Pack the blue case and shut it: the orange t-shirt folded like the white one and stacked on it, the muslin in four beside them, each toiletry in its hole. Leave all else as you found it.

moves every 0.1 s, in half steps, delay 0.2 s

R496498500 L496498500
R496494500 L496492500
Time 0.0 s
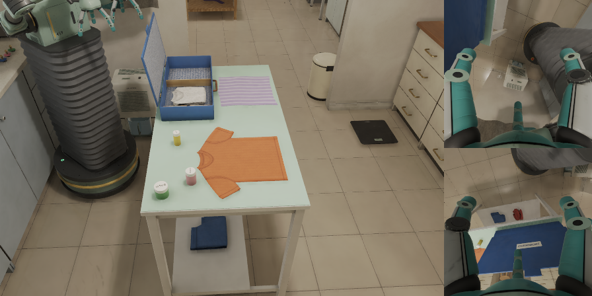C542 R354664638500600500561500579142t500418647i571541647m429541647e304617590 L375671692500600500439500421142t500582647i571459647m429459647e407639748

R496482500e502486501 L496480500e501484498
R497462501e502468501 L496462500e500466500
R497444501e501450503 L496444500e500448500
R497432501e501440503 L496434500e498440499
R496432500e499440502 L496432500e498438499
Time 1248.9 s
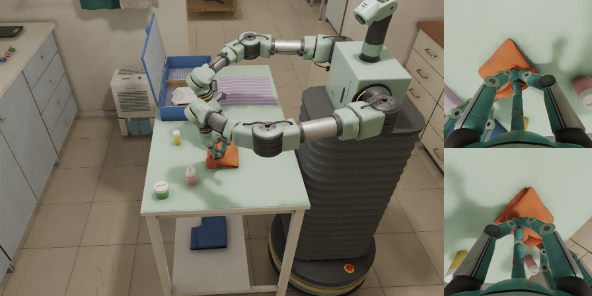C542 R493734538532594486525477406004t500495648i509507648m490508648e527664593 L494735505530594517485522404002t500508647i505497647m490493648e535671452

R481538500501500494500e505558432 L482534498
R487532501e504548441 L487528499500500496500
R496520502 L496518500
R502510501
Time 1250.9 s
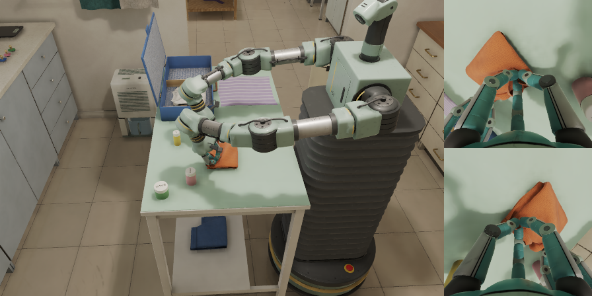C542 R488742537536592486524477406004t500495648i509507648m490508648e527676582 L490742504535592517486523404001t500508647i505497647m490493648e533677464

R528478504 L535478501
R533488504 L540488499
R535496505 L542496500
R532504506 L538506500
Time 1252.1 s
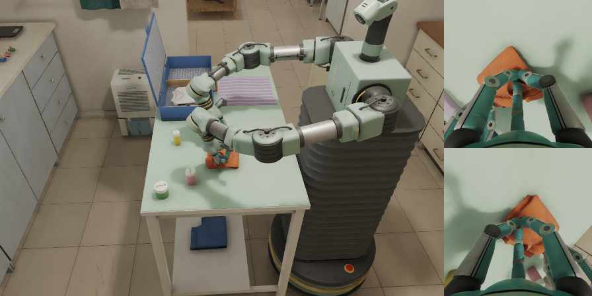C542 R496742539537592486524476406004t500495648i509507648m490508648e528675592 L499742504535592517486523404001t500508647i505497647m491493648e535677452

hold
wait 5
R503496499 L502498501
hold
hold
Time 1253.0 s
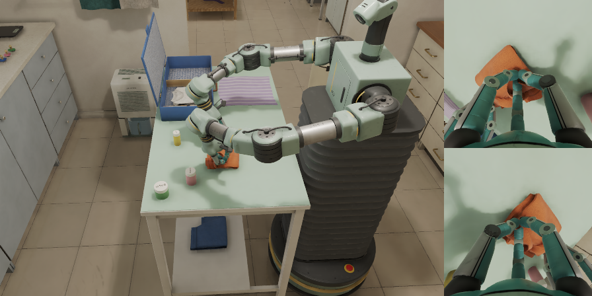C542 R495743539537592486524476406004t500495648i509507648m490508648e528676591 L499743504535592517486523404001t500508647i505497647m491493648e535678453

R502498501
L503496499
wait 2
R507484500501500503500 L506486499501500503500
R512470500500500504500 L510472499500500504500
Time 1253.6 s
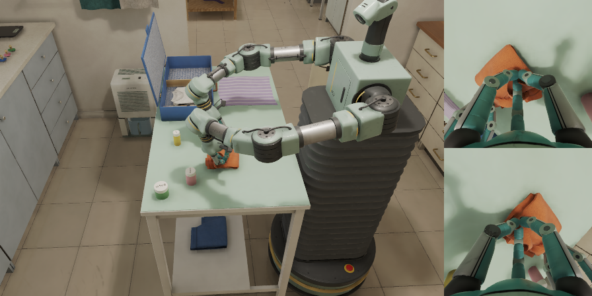C542 R495743539537592486524476406004t500495648i509507648m490508648e528676591 L498743505535592517486523404001t500508647i505497647m491493648e535678453

R518454502499500509500 L516458501500500507500
R525446501499500509500 L522448502499500509500
R534440502500500512500 L529444502498500511500
R541440502500500512500 L538444503500500512500
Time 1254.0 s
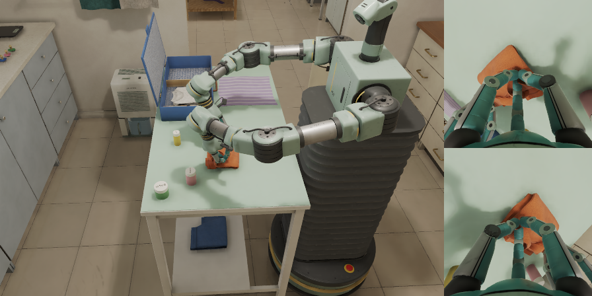C542 R496740539535593486525477406004t500495648i509507648m490508648e528673594 L499740505533593517486523404001t500508647i505497647m491493648e535676451

R550446503499500513500e509456550 L547450501499500513500
R560454502498500515500 L554460503500500514500
R569464503498500518500 L563466504499500516500
R578470504498500518500 L571472504500500519500
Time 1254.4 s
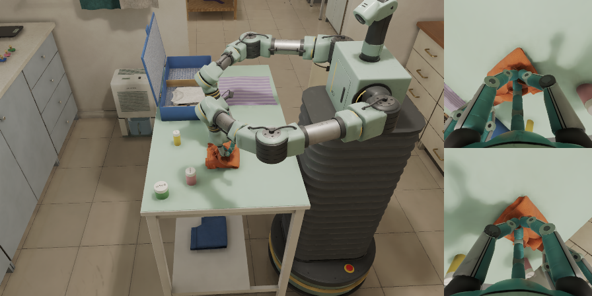C542 R501731539528595486526478406004t500495648i509507648m490508648e529666602 L504732505526595517484521404001t500508647i505497647m491493648e537670443

R580476505498500518500 L575478504498500518500
R580482505498500515500 L575484504499500516500
R573486503499500513500 L570490506499500513500
R562492503499500509500 L558492505501500510500
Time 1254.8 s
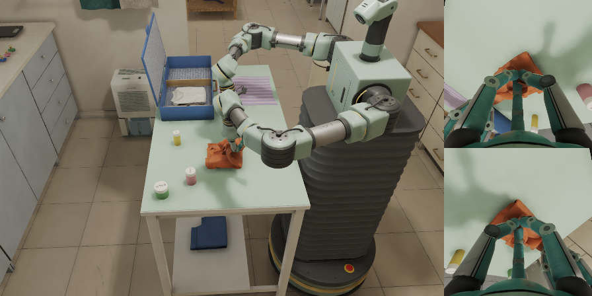C542 R512726539518597485528481406004t500495648i509507648m490508648e532661611 L514727505516597516482519403001t500508647i505497647m490493648e540666435

R541494502 L538494503500500507500
R522496502501500503500 L521496501
hold
R504498500500500500500
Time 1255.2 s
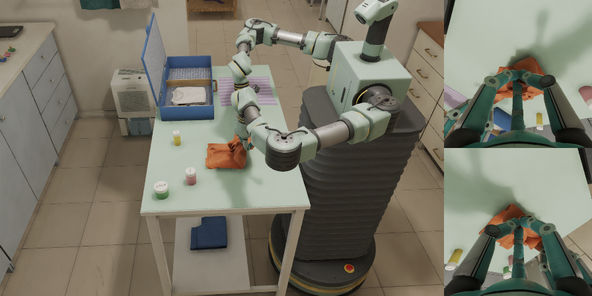C542 R522724540512598485529482406004t500495648i509507648m490508648e534659616 L524726506510598516481518403001t500508647i505497647m490493648e542665431

hold
hold
hold
hold
hold
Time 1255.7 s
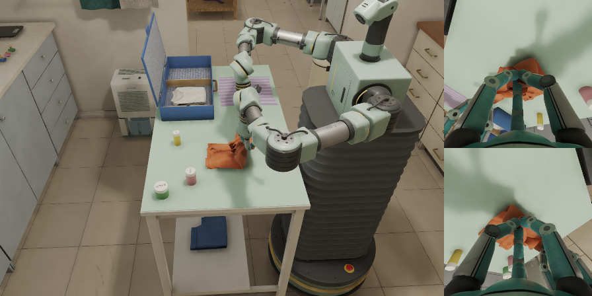C542 R523724540511598485529482406004t500495648i509507648m490508648e534658616 L524726506509598516481518403001t500508647i505497647m490493648e542665430

R491500499501500498500 L494500499499500497500
R479502499500500496500 L484502499500500496500
R468504499500500493500 L473506497500500493500
R459508498501500491500 L466510498501500491500
R453512496501500491500 L460514496500500488500
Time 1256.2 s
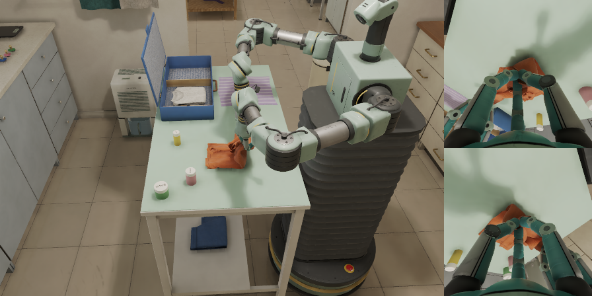C542 R521725540513598485529482406004t500495648i509507648m490508648e534659616 L523726506511598516481518403001t500508647i505497647m490493648e542665431

R448516496500500488500 L457518497500500488500
R446522497501500487500 L453522496501500487500
R444524498501500487500 L453524496501500487500
R446530499501500491500 L453528496
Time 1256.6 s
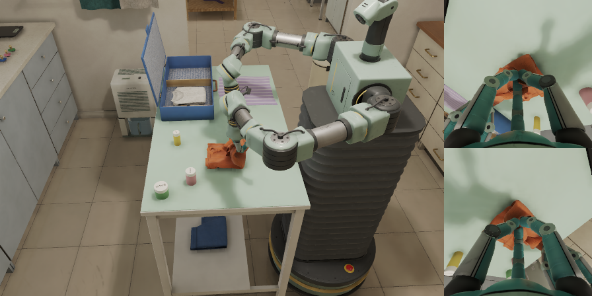C542 R513727539519597485528480406004t500495648i509507648m490508648e532661612 L516729506517597516483519403001t500508647i505497647m490493648e541667434

R449534499 L455530496500500496500
R453538499499500497500 L460536496
R459542498 L464536497
R463542498 L469536497
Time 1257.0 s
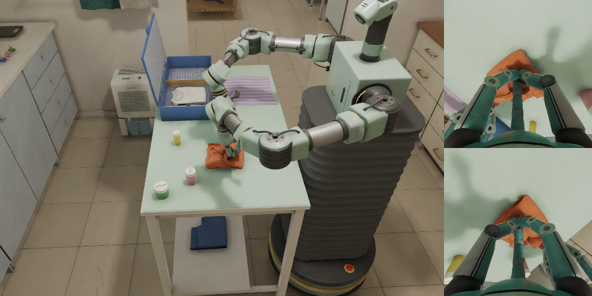C542 R504732539524596486527479406004t500495648i509507648m490508648e530665606 L508734505523596517484521404001t500508647i505497647m490493648e539671439

R468542499 L473534497
R474536500 L479530499
R481530500 L485526498
R490518501 L491516499
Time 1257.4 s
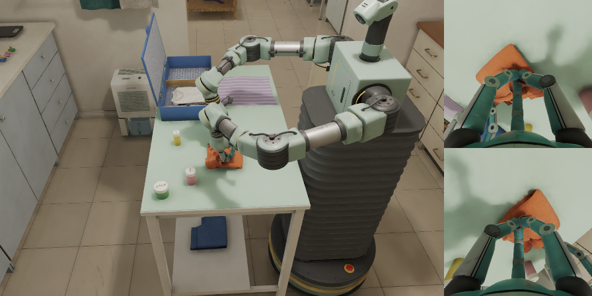C542 R498739539525596485527479406004t500495648i509507648m490508648e529671601 L503740505523596517484521404001t500508647i505497647m490493648e538675443

L496506500500500500500
L500500500
R503498499
hold
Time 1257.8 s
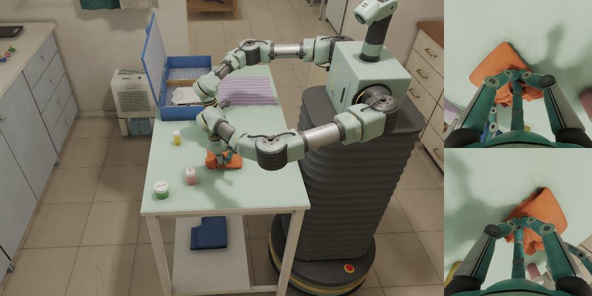C542 R496743539525596485527479406004t500495648i509507648m490508648e529674599 L501743504523596517484521404001t500508647i505497647m491493648e537678445

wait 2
Rt500508495i490493494m510492494 Lt500493496i492505494m510507493
R502496501t500494498i502500497m499499497 Lt500506499i504497498m499500497
R500496500t500477499i515507498m486506498 Lt500520500i518489500m486493499
Rt500475499i519511499m482509499 Lt500524500i523487501m481490500
Rt500479499m483509500 Lt500518500i520489501m482491501
